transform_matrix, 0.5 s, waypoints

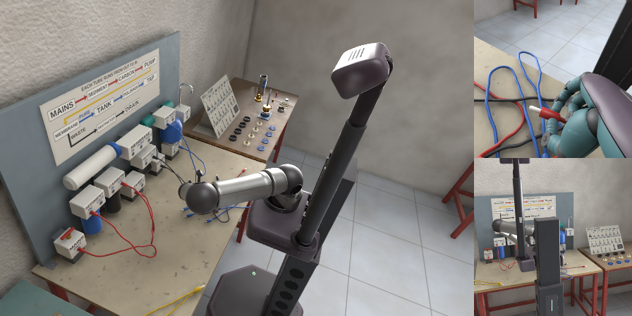R 353 -82 70, 13 -49 -87, -97 -25 0, 1, tips 18 36 105, 19 57 107, 6 45 63, -10 43 55, -22 42 50. Base. Camera 40 881 1161, 19 -76 -62, -93 -35 14
matrix: 0.217 -0.968 0.126 0.353 -0.838 -0.251 -0.485 -0.082 0.501 0.000 -0.865 0.070; gripper: 0.001; thumb: 0.018 0.036 0.105; index: 0.019 0.057 0.107; middle: 0.006 0.045 0.063; ring: -0.010 0.043 0.055; little: -0.022 0.042 0.050
base: 0.000 0.000 0.000

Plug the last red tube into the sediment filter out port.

matrix: 0.221 -0.967 0.127 0.353 -0.838 -0.254 -0.482 -0.079 0.498 0.000 -0.867 0.069; gripper: 0.000; thumb: 0.020 0.050 0.097; index: 0.022 0.042 0.098; middle: 0.006 0.045 0.062; ring: -0.010 0.044 0.055; little: -0.021 0.042 0.050
